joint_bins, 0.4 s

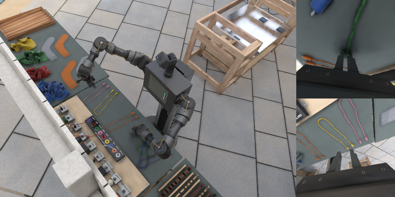R joints 125 41 -141 91 -78 40 -45, 464 -430 244, -33 6 -94, -17 -98 0, 27. L joints 77 24 -114 117 -39 -26 90, 394 38 15, 8 -45 -89, 98 18 0, 13. Torso joints 776. Base. Camera 923 640 1745, -41 -38 -83, -77 63 9

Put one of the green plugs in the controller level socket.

128 129 128 129 128 127 129 63 156 156 132 160 124 149 101 0 128 128 128 128
